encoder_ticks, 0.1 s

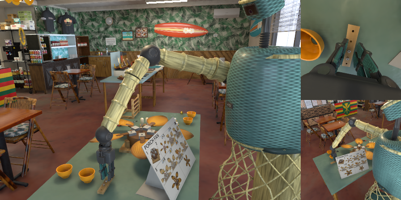R joints 108 -1 22 77 -35 -37 155, 839 -20 808, 0 0 -100, -89 46 0, 26. Torso joints 723. Base. Camera 752 984 1491, -14 -95 -27, -99 15 -2
3279,2035,2300,2927,1650,1623,3809,26,723,0,0,2048

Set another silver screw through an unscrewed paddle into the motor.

3280,2036,2299,2930,1649,1625,3809,26,723,0,0,2048
